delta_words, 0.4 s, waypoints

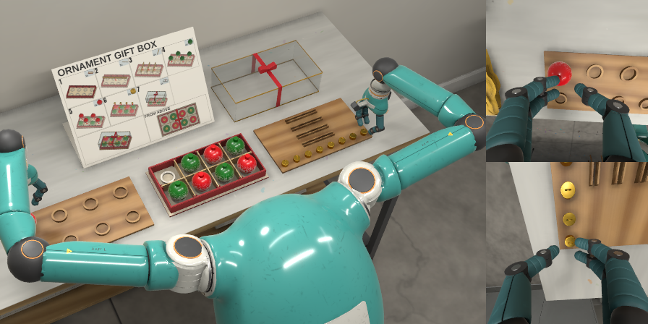R 455 1492 1327, -1 100 2, -46 -2 89, 23, tips 0 -21 145, 12 20 146, -12 19 146. L -480 1432 967, -2 100 -1, 88 3 47, 22, tips 0 20 145, 12 -19 146, -12 -19 146. Base. Camera 1543, 4 79 62, 100 -5 0

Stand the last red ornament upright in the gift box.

R right 0 close 1t500500500i500500500m500501500 L left 13 down 1 near 3 tipaway 0 close 1t500501500i500500500m500499500 B500500500
